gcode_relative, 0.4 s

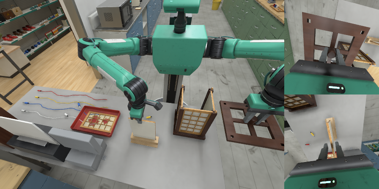R 608 -143 261, -3 0 -100, 100 -2 -3, 26. L 594 303 342, 1 0 -100, 0 -100 0, 27. Base. Camera 949 -17 819, -65 -20 -73, -21 97 -8

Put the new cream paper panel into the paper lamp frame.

T1 G91 G1 X-0.2 Y0.3 Z-15.8
T2 G91 G1 X0.0 Y0.0 Z0.0 A0.0 B0.0 C0.0 S0.0
